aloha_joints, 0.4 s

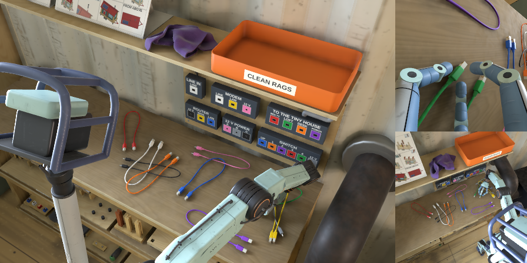R joints 17 69 43 -151 -105 95, 520 -47 28, -48 60 -64, 54 78 33, 30, tips 0 -23 147, 20 12 147, -20 11 147. Torso joints 283. Base. Camera -353 -337 1298, 61 37 -70, 51 -86 0
[0.288, 1.202, 0.752, -2.640, -1.824, 1.655, 0.21, 0.000, -0.023, 0.147, 0.020, 0.012, 0.147, -0.020, 0.011, 0.147, 0.283, 0.000, 0.000, 0.000]

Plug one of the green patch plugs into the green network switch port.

[0.285, 1.207, 0.764, -2.640, -1.807, 1.650, 0.21, 0.000, -0.023, 0.146, 0.020, 0.012, 0.147, -0.020, 0.011, 0.147, 0.283, 0.000, 0.000, 0.000]
